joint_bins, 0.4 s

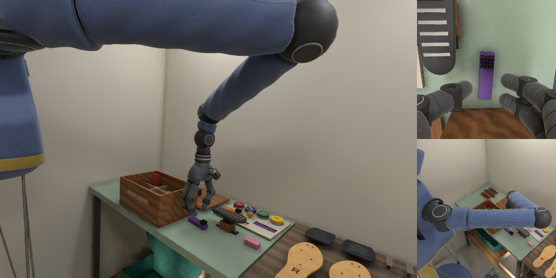R joints 96 54 -120 120 -67 -8 -17, 599 -321 69, -2 1 -100, -99 16 2, 38, tips 0 -31 177, 15 29 178, -15 29 178. Torso joints 780. Base. Camera -38 -796 421, 81 57 -11, 58 -81 7

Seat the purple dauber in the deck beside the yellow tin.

121 126 127 124 133 123 125 62 128 128 128 128 128 128 128 128 128 128 128 128 128
